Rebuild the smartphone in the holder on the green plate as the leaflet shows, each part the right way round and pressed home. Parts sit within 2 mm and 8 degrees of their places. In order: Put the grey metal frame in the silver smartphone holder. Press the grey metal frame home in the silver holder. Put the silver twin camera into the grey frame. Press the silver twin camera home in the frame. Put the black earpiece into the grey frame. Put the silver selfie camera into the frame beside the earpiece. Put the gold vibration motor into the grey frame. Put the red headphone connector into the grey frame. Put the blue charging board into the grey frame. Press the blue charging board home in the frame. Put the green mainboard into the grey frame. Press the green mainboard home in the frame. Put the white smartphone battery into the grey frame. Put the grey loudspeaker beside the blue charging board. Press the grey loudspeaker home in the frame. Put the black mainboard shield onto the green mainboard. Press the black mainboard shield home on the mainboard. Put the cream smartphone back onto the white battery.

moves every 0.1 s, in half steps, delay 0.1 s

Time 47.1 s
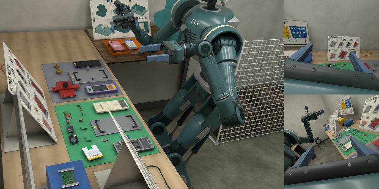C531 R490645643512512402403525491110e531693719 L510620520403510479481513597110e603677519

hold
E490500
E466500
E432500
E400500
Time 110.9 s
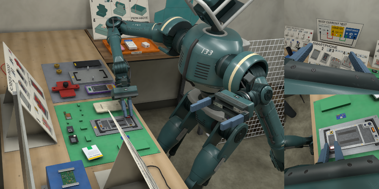C531 R502711550524574437407500464016e478646655 L553626437417510445447513583110e640684470

R500504500
R500506500
R500506500502500501500
hold
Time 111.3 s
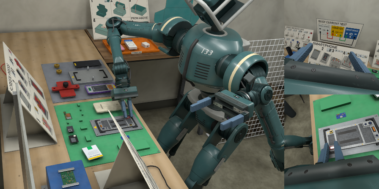C531 R502711550524574437407500464016e478647655 L553626437417510445447513583110e640684470

hold
R499500502500500500500
R499498502
hold
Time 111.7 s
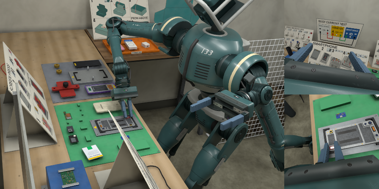C531 R502711550524574437407500464016e478647655 L553626437417510445447513583110e640684470

hold
R498500499
R498502499
R500504500
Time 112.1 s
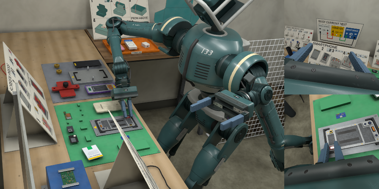C531 R502711550524574438407500464016e478646655 L553626437417510445447513583110e640684470

R502506501
hold
hold
R500500500500500500500
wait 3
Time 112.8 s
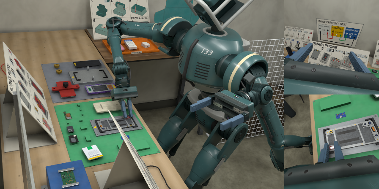C531 R502711550524574437407499464016e478647655 L553626437417510445447513583110e640684470

R500500500500500500510
R500500500500500500505
hold
hold
R500496500502498501500
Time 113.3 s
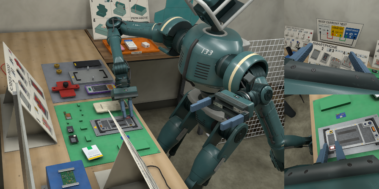C531 R502711550524574437407499464021e478647655 L553626437417510445447513583110e640684470

R501484498504494502500
R500474489506486502500
R499474476513468505500
R498480464521450513512
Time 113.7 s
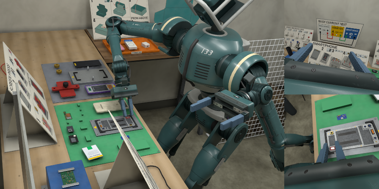C531 R502708549526576440409499460021e477645653 L553626437417510445447513583110e640684470

R497486455525434519500
R498492454525428523500
R498496454522428526500
R497498455518426529500e492472373
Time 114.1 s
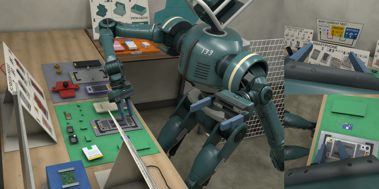C531 R501706541536588468434499425033e470642630 L553626437417510445446513583110e640684470

R496502457513426531500
R495504455510428534500
R495508455505428535500
R497510455501430535500
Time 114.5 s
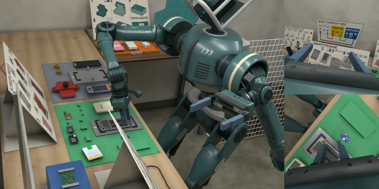C531 R500706531524597495483499401033e470637605 L553626437417510445446513583110e640684470

R496514457497438529500
R496516462494450524500
R498516473496470516500
R501510483497484507500
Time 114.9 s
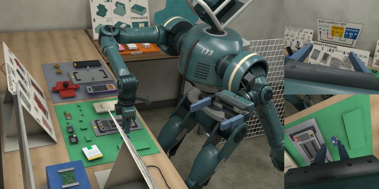C531 R499708522503600501529500404033e474635590 L553626437417510445446513583110e640684470

R499506491
hold
hold
hold
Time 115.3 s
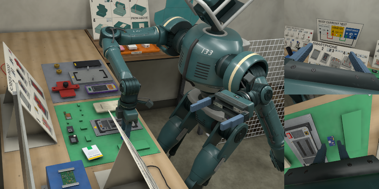C531 R499710520499600500536500407033e475636588 L553626437417510445447513583110e640684470

hold
hold
R499500502
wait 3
R500512500
R500522500
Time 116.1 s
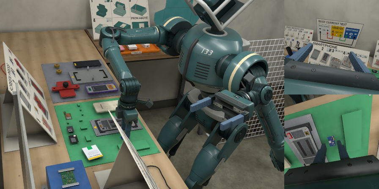C531 R499710520499600500535500406033e475636588 L553626437417510445447513583110e640684470

R501526503
R502522501
R500516500
R500508500
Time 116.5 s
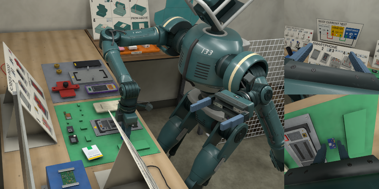C531 R499715520499600500535500406033e475638588 L553626437417510445447513583110e640684470

R500504500
hold
hold
R500500500500498500483
hold
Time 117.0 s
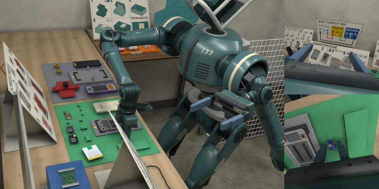C531 R499716520499600500535500406033e476639588 L553626437417510445447513583110e640684470

hold
hold
hold
hold
R500500500500500500495
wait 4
R500488500500504500500
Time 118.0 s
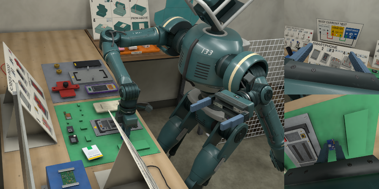C531 R499716520499600500536500407020e476639588 L553626437417510445447513583110e640684470

R500474500500510500500
R500464504500528500500e498474504
R503462514500546500500
R503468529500562500500
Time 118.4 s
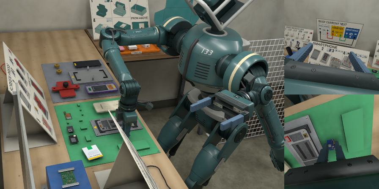C531 R499711521499600500527500404020e475636588 L553626437417510445447513583110e640684470

R505478539500570500500
R506486544500574500500
R508494544500574500500
R507498546500576500500
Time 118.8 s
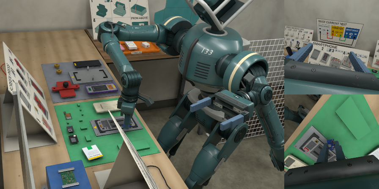C531 R500706528499600499478499402020e473632595 L553626437417510445447513583110e640684470

R505502545501576498500e492492534
R505506545501576498500
R507510546503574499500
R507516540502564501500
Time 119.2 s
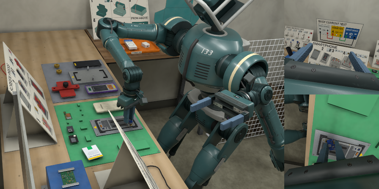C531 R502706538500600499430500429020e471631603 L553626437417510445447513583110e640684470

R506522533500552500500
R503522523500534500500
R501518513500520500500
R500510504
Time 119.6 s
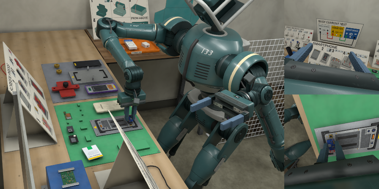C531 R503710545500600500408500460020e470633608 L553626437417510445447513583110e640684470

R499506502500504500500
R500502500
hold
hold
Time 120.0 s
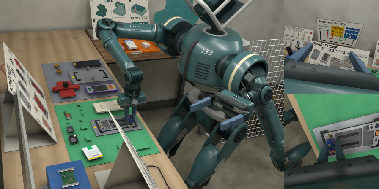C531 R503712546500600500407500464020e470634608 L553626437417510445447513583110e640684470

hold
R500502500
R500504500
R500508500
R500508500
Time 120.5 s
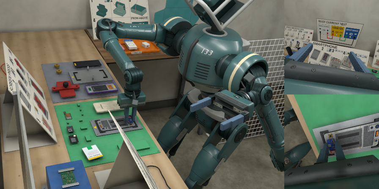C531 R503712545500600500407500464020e470634608 L553626437417510445447513583110e640684470

hold
R500502500500500500510
R500502500500500500505
hold
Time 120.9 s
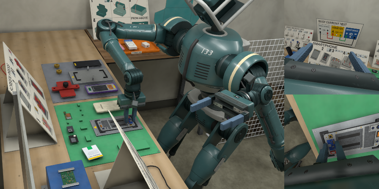C531 R503713545500600500407500464027e470635608 L553626437417510445447513583110e640684470

hold
R500500500
R500496500
R500492500
R500492500
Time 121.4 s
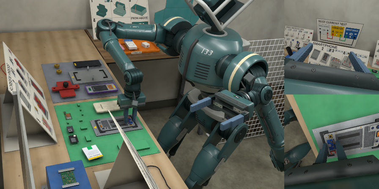C531 R503713545500600500407500464025e470635608 L553626437417510445447513583110e640684470

R499496502
hold
hold
R500500500500500500488
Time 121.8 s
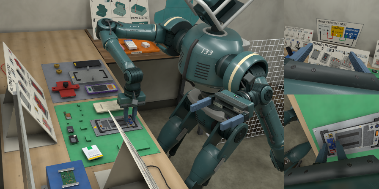C531 R503712546500600500407500464025e470634609 L553626437417510445447513583110e640684470

hold
hold
hold
hold
R500506500
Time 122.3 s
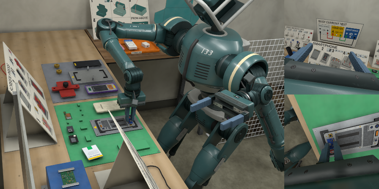C531 R503712546500600500407500464013e470634609 L553626437417510445447513583110e640684470

R500510500
R500512500
R502512501
R502514501
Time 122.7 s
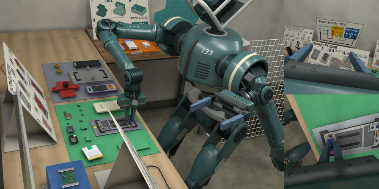C531 R503713546500600500407500464013e470635608 L553626437417510445447513583110e640684470

R501514503
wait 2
R502510501
R502502501
R502488501500504500500
R498472499498510499500
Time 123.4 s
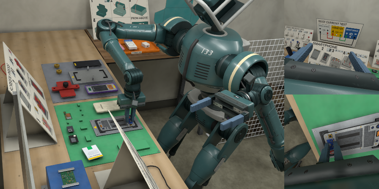C531 R503713546500600500407500464013e470635608 L553626437417510445447513583110e640684470

R483460499498530499500e499474519
R464458502496550498527
R448468504496566500500
R439482505494576500500
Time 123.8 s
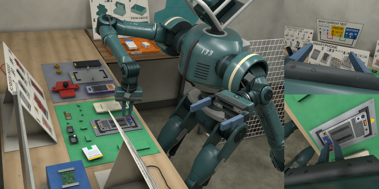C531 R498705546500600497400500491020e469631612 L553626437417510445447513583110e640684470

R438492504494578500500
R439496505495578502500
R441498506494580504500e501496524
R444500505494580504500e501494518
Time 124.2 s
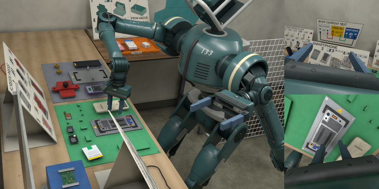C531 R485703547497600494412500547040e469631620 L553626437417510445447513583110e640684470

R444500505496578505500
R444500505498578506500
R448500504498578506500
R449500503498580506500
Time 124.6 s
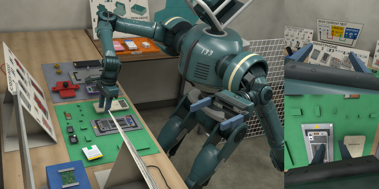C531 R473703548490599494452500588040e469630623 L553626437417510445447513583110e640684470

R446500504498580506500
R446500504500580506500e500494485
R446500506501578507500
R444500505501578507500
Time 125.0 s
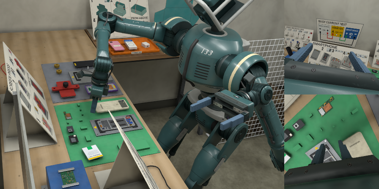C531 R462703549484599501509501600040e469630622 L553626437417510445446513583110e640684470

R444504505501580507500
R441504506501580507500
R438506504504578506500
R435510505505576504500
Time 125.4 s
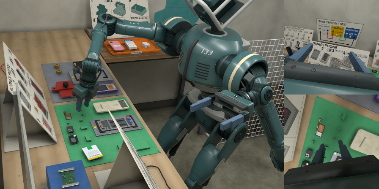C531 R449703550483598512563501578040e469631616 L553626437417510445446513583110e640684470

R441518506505568504500
R448522506503556503500
R462520504501538503500
R478516502501522503500
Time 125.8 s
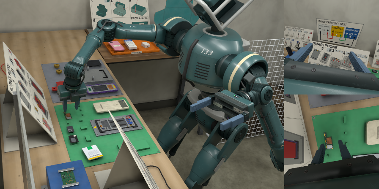C531 R437707552489597521591501542040e470635608 L553626437417510445446513583110e640684470

R489510500
R496506500500502500500
hold
hold
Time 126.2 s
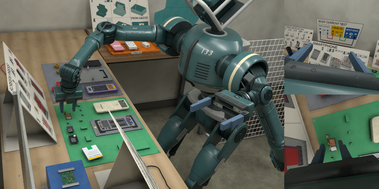C531 R435709552490597522594502535040e470637606 L553626437417510445447513583110e640684470

hold
R500510500
R498522499
R501526498
R501522498
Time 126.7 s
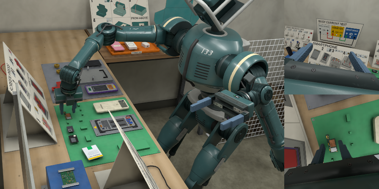C531 R435712552490597522593502536040e470638605 L553626437417510445447513583110e640684470

R500516500
R499510502
hold
hold
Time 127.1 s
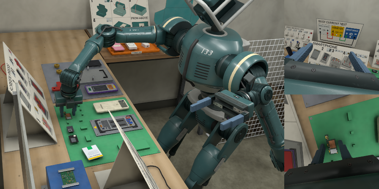C531 R435715552490597522593502536040e470640605 L553626437417510445447513583110e640684470

R500500500500500500483
hold
hold
hold
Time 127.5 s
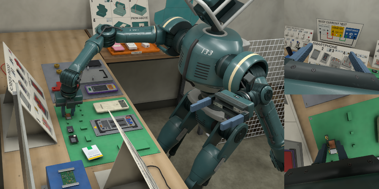C531 R435715552490597522593502536028e470640605 L553626437417510445447513583110e640684470

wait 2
R500488500500496500494
R501474498500488500500
R506464496500470500500
R515462495500450500500e497466523
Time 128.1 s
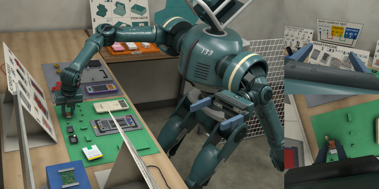C531 R435712552489597521592502539027e470639605 L553626437417510445447513583110e640684470

R525466491500434500500
R535476489500426500500
R541486485500422500500
R541490485500420500500
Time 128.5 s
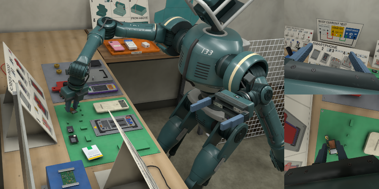C531 R440706550481597515566502575027e469633611 L553626437417510445447513583110e640684470

R538494486501422498500
R537496485501422498500
R536498487500420500500
R538500488500420500500e501490524
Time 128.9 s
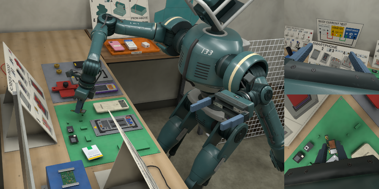C531 R448704546476597503513501599027e469631617 L553626437417510445447513583110e640684470

R538500488500420500500
R536500487500422500500
R536500487500422500500
R538502488501420498500
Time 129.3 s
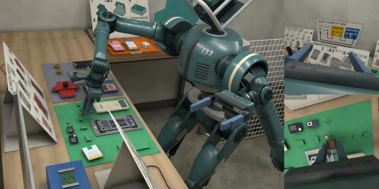C531 R456704544478597489456500590027e469630621 L553626437417510445447513583110e640684470

R538502488501420498500
R536502487500422500500
R538504486500422500500e500500500
R540504486500420500500
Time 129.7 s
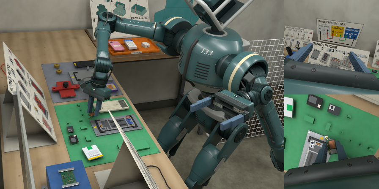C531 R464704541487597479414500551027e469632624 L553626437417510445447513583110e640684470

R543506485498420499500
R543512485500422500500
R538518486500430500500
R531524489500444500500
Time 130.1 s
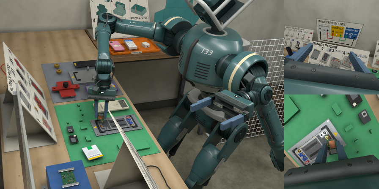C531 R473706538501597476400499495027e469633623 L553626437417510445447513583110e640684470

R520522493500462500500
R510518496500478500500
R505510498500490500500
hold
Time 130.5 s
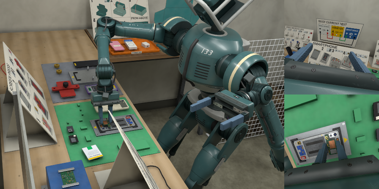C531 R478710536508597477406499465027e469636620 L553626437417510445447513583110e640684470

R499502502
hold
hold
hold
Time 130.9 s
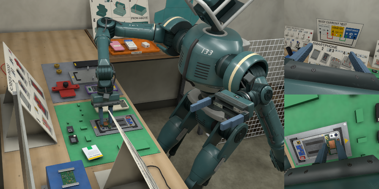C531 R478711536508597477407499464027e469636620 L553626437417510445447513583110e640684470

R500502500
R500504500
R500506500
R500506500
R500506500
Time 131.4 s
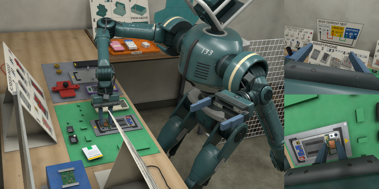C531 R478712536508597477407499464027e469637620 L553626437417510445447513583110e640684470

R500504500500498500510
R500502500500498500505
hold
hold
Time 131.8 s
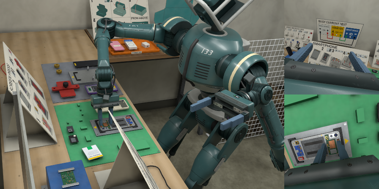C531 R478712536508597477407499463032e469637620 L553626437417510445447513583110e640684470

R500500500
R500496500
R501492498
R503492493
R505496489
R504498491
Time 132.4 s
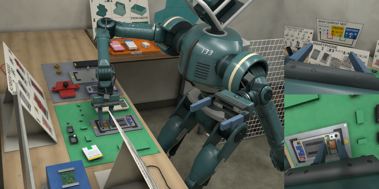C531 R478711535508597477407499463032e469637619 L553626437417510445447513583110e640684470

R502500496
hold
R500500500500500500484
R500500500
